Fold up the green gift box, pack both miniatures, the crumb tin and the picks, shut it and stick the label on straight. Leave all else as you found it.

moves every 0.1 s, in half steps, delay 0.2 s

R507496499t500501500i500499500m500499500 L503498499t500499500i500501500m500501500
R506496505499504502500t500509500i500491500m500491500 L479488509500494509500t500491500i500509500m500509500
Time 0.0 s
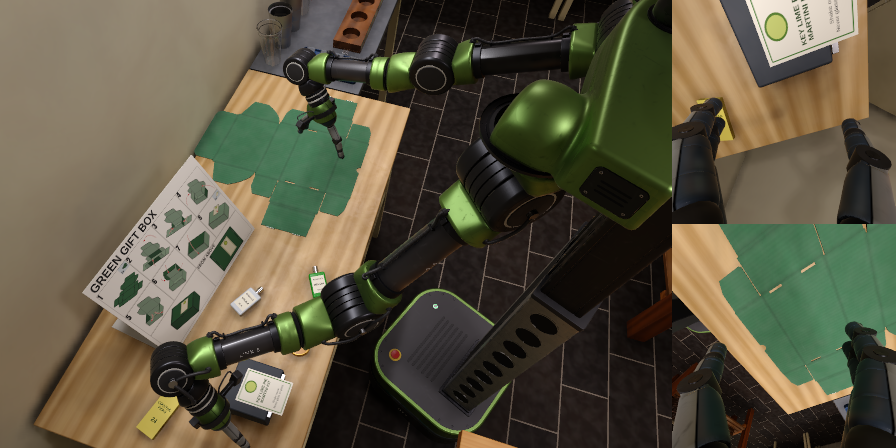C558 R496763483500600500425500567126t500425646i512574647m488574647e562681468 L446773296500600500575500433126t500575645i512426647m488426647e514715337

R504496518500512504500t500512500i500488500m500488500 L444474525501486521500t500488500i500512500m500512500
R504496527499518506500t500511500i500489500m500489500 L413460540501478532500t500489500i500511500m500511500
R502496535498522508500t500510499i500490499m500490499 L396452552501474537500t500489500i500511500m500511500
R501496537497524510500t500511500i500489500m500489500 L392446556504472540500t500489500i500511500m500511500
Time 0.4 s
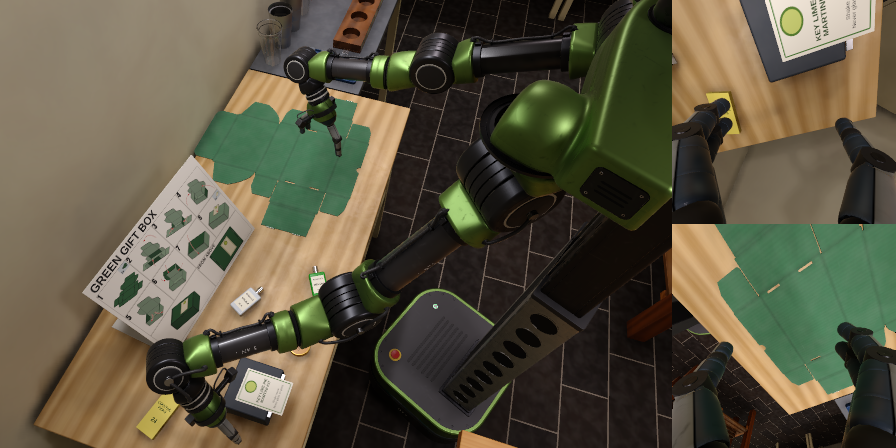C558 R496763485499600500428500569112t500435646i512564647m488564647e562681469 L441771298494600500577504437113t500566646i512436647m488436647e513714338

R502494535497524510500t500511500i500489500m500489500 L391442561505470539500t500489500i500511500m500511500
R504494536498524508500t500512500i500488500m500488500 L394438564507468538500t500489500i500511500m500511500
R505492534496524507500t500511500i500489500m500489500 L398434569510466537500t500489500i500511500m500511500
R506492537496524507500t500511500i500489500m500489500 L405432574512466533500t500489500i500511500m500511500
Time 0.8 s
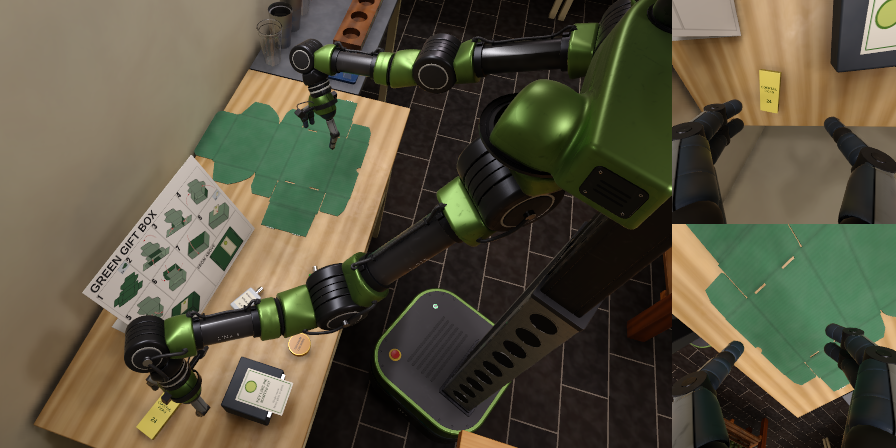C558 R495763491494600499437497578087t500447646i512551647m488551647e565684472 L422763307473596498584522450088t500553646i512448647m488448647e507710339

R507492538495524509500t500507500i500494500m500494500 L409430579515466532500t500498500i500502500m500502500
R507492538495524509500t500507499i500495499m500495499 L414428582516466531500t500489498i500509499m500509499
R510490537496524507500t500503500i500497500m500497500 L418426588516464529500t500498500i500501500m500501500
R510488537496524507500t500506500i500495500m500495500 L425424592518464525500t500488498i500509499m500509499
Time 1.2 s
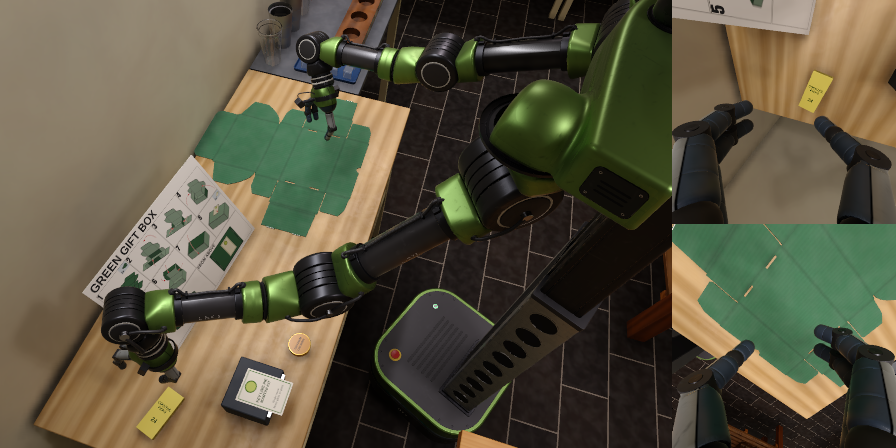C558 R495762497490600498449497586065t500459646i512540647m488540647e567686476 L405753319456590497586541468069t500543646i512458647m488458647e500704343

R513488536496524507500t500515498i500488499m500488499 L433426598520464522500t500501500i500501500m500501500
R513488536496524507500t500505500i500496500m500496500 L441426604524464519500t500501500
R512486538495524509500t500498500i500501500m500501500 L447428610525464517500
R515484537495524509500t500493501i500504501m500504501 L456428615525464513500
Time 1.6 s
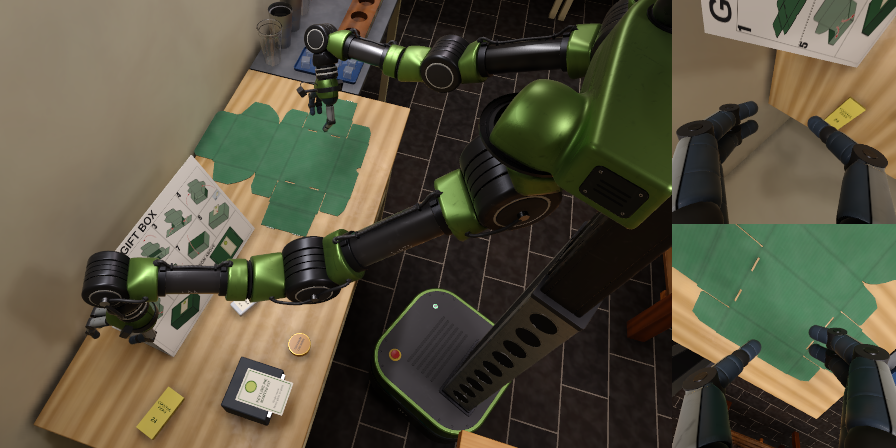C558 R496761503486599497461497592046t500469645i512533646m488533646e571689479 L392741334445583496583554490056t500536645i512464646m488464646e495698347

R516484538495524506500i500503500m500503500 L463430618527464509500
R516484538495524506500 L473434624527464505500
R518484539495524506500 L482438628526466502500
R519482537495524506500 L492444631526468498500
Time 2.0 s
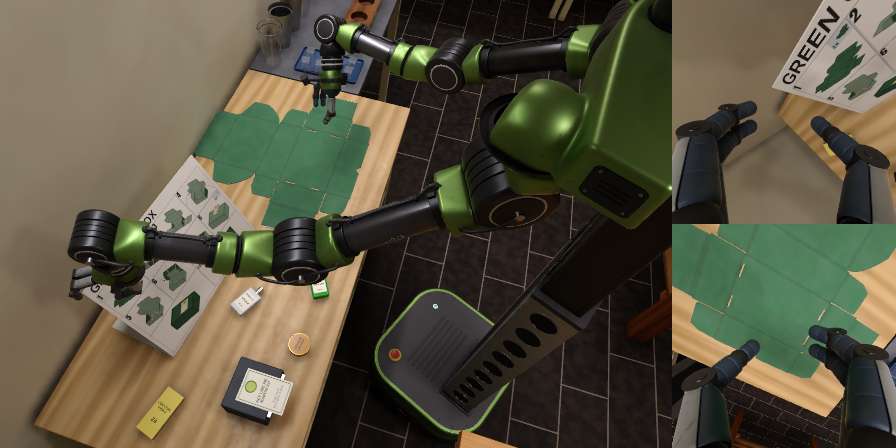C558 R497759509482598497473498596054t500464646i512535647m488535647e576693481 L384730352440580495579560515059t500539645i512463646m488463646e490693354

R521480538493524505500 L500448633525470495500
R521480538493524505500 L511454634525472491500
R521480538493524505500 L519460636524474488500
R520480540493524505500 L528466637523476487500
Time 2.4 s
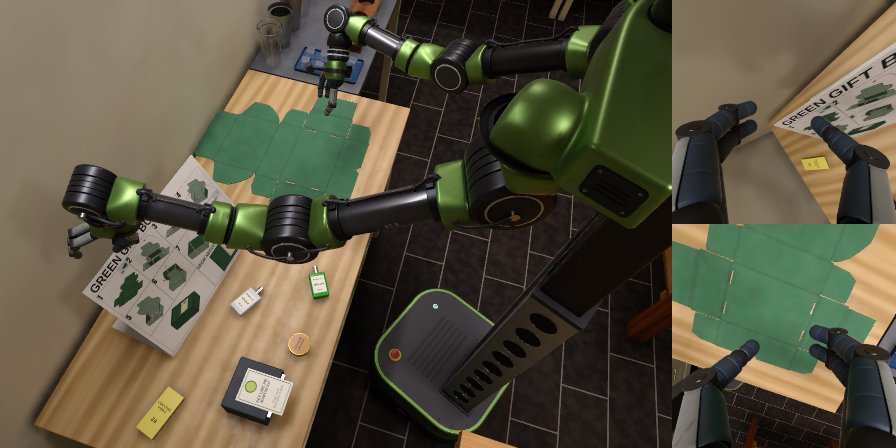C558 R499756515479598496487501599055t500464646i512536646m488536646e579696484 L382721373442581495574555537059t500539645i512463646m488462646e486687362

R518480539493524505500 L535472636522478484500
R517480541493524505500 L543478633520480483500
R517480541494524503500 L550484632519482481500
R517480541495524504500 L558490630516486479500
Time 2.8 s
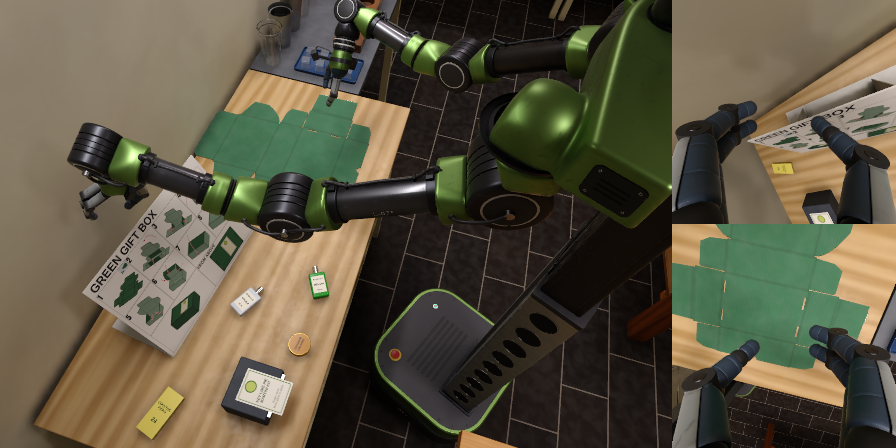C558 R502753522476597495500505600055t500464646i512536646m488536646e583697487 L386717395449586498572544554059t500539645i512462646m488462646e485683371

R514480539495524504500 L564494628516488479500
R511480540495524504500 L567500626514490478500
R511480540494524503500 L571506623512490477500
R509482539494524503500 L575512620512492477500
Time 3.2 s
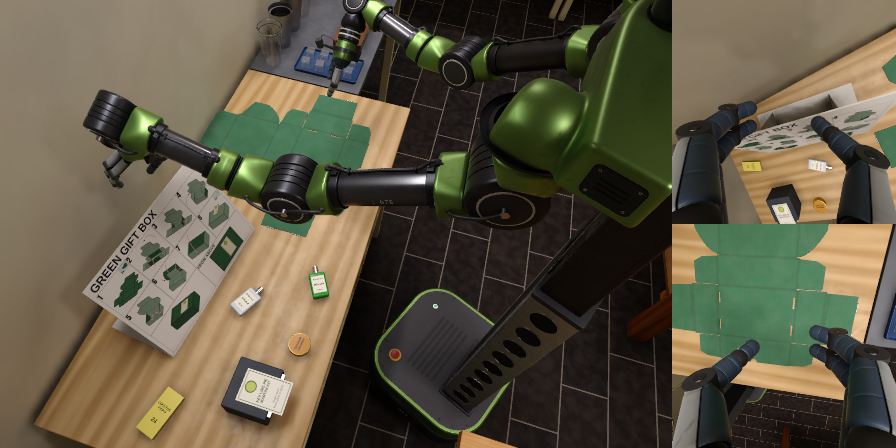C558 R504750528473596496513508599055t500464646i512536646m488536646e586698490 L395716416459591502571531563059t500539645i512462646m488462646e486681380

R510482541493524505500 L581518617512494477500
R508482540495524506500 L584524612512496477500
R508482540495524506500 L586530608511498479500
R509482539495524506500 L587534605511500479500
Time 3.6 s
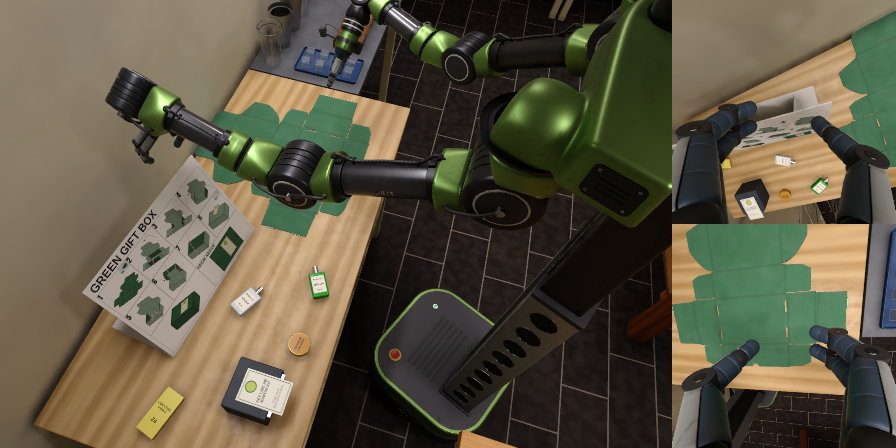C558 R504748535470595496526512596055t500464646i512536646m488536646e588697493 L406718436471595506571517568059t500539645i512462646m488462646e489680388

R508482536495524506500 L588540603513500480500
R510482537495524506500 L590546599514500478500
R508482536494524508500 L589550597517500480500
R510482537492524507500 L590554595519500481500
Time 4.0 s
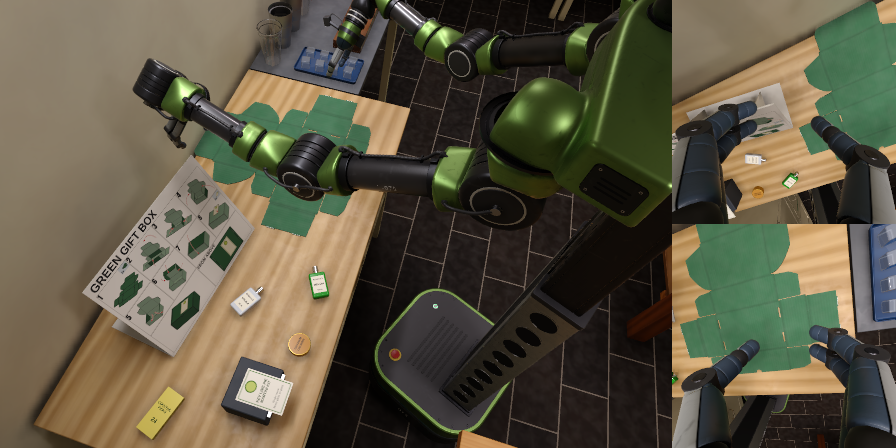C558 R505745541467594497538516591055t500464646i512536646m488536646e590696495 L420724454482598512572505569059t500539645i512462646m488462646e493683395

R510482537492524507500 L589558592523500483500
R511482535492522507500 L588556591528498481500
R512482533494522508500 L588558591534494482500
R510484528495518506500 L570546573531492484500
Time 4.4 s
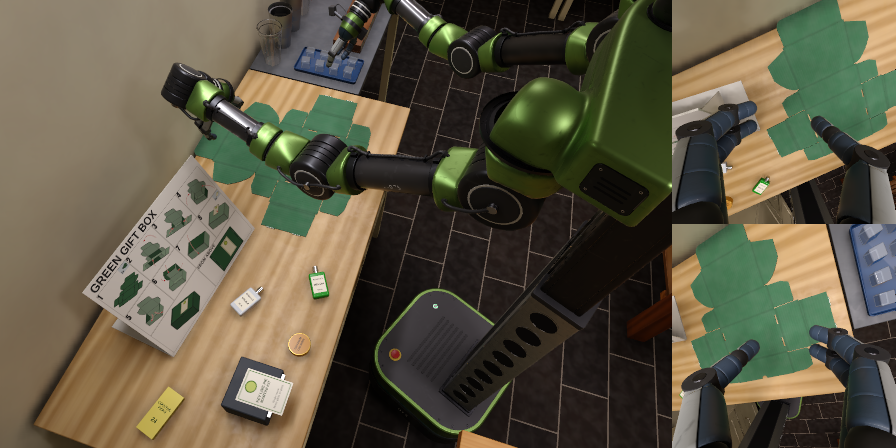C558 R506742548463593498549522584055t500464646i512536646m488536646e592696497 L434733470493597522572490569059t500539645i512462646m488462646e499689399

L545528544
hold
hold
hold
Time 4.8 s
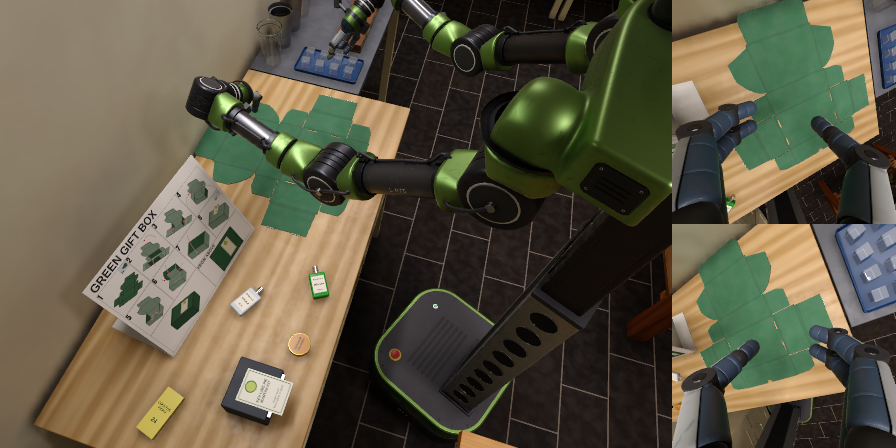C558 R507740552460592498556526579055t500464646i512536646m488536646e594696499 L444740481499593536568474569059t500539645i512462646m488462646e505696400

hold
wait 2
R505496496 L505496496
R505496494 L506494497
hold
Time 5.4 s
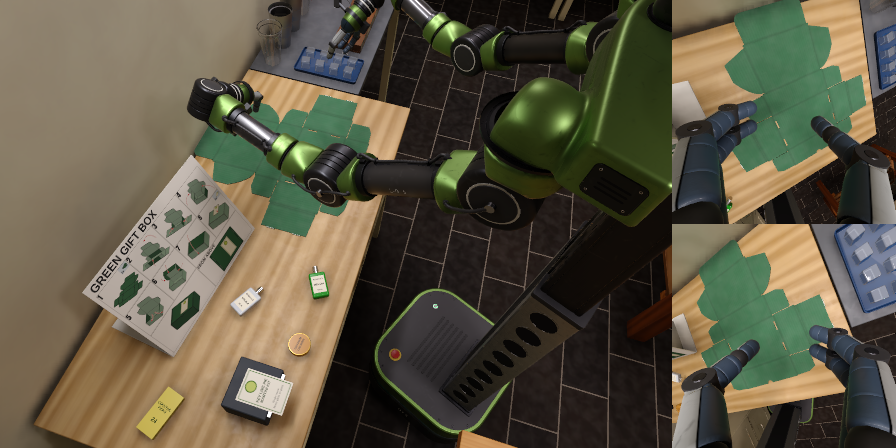C558 R507740552460592498556526578055t500464646i512536646m488536646e594696499 L445740481500593537568473568059t500539645i512462646m488462646e505696400

hold
L504498497
hold
hold
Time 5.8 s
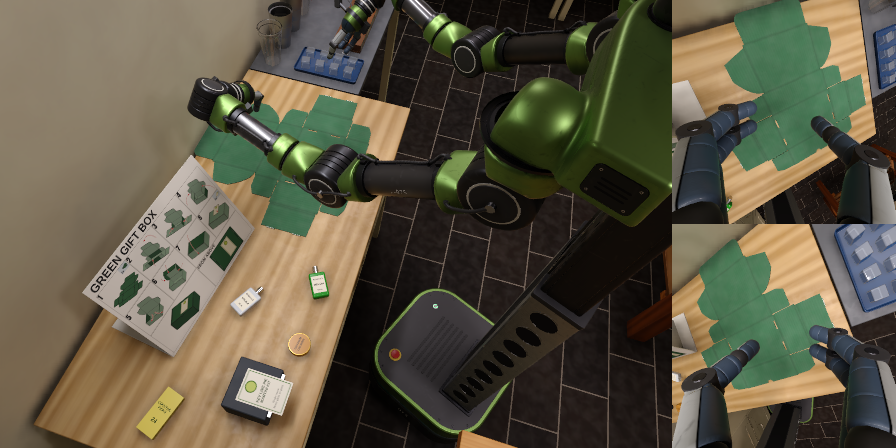C558 R508740552460592498556526578055t500464646i512536646m488536646e594697499 L445740481500593537568473568059t500539645i512462646m488462646e506697400

B500497502
B500490509
B501479519
B502467528
B503457536
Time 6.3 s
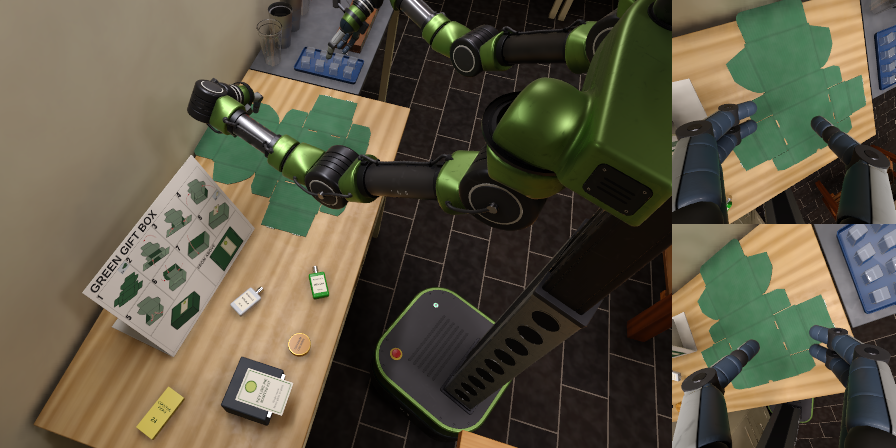C558 R506740551460592498555526580055t500464646i512536646m488536646e594697500 L445740479499593537567473570059t500539645i512462646m488462646e507697400

B503449544
B504444549
B504440552
B505438554
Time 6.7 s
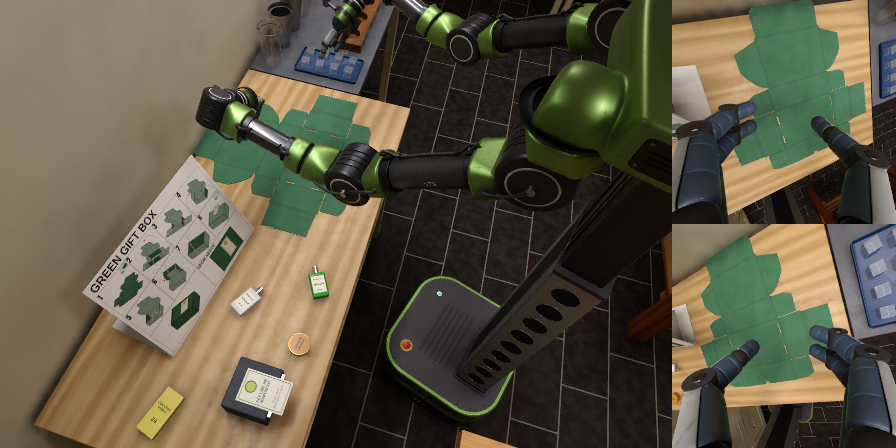C558 R500740553461592493545526585055t500464646i512536646m488536646e593696511 L447740475495593536558473577059t500539645i512462646m488462646e516697402

B505438554
R501498498 B505441552
B504446548
B503453542
